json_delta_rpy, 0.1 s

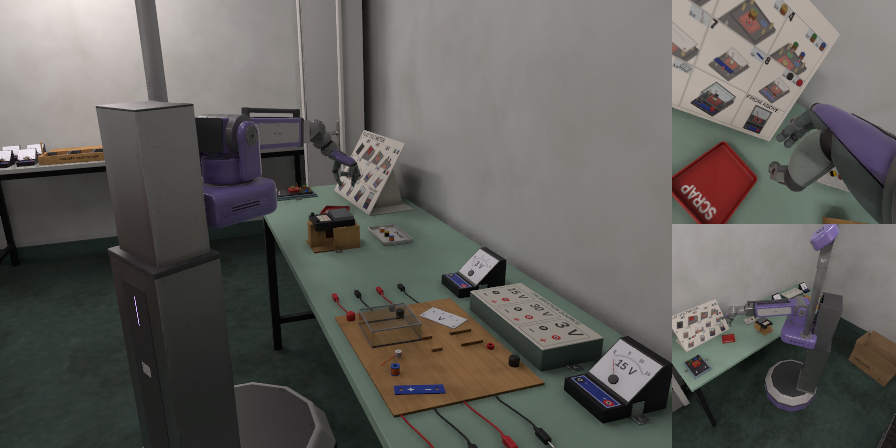R 632 102 132, 0 0 -100, 72 -69 0, 31, tips 15 25 122, 23 70 123, 6 70 123, -9 32 79, -18 32 71. Base. Camera -777 -1274 606, 67 68 -31, 71 -71 -4

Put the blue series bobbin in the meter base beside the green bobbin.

{"arm": {"position": {"x": -6.2, "y": -28.5, "z": -0.8}, "rotation": {"roll": 0.4, "pitch": 0.1, "yaw": -3.7}}}
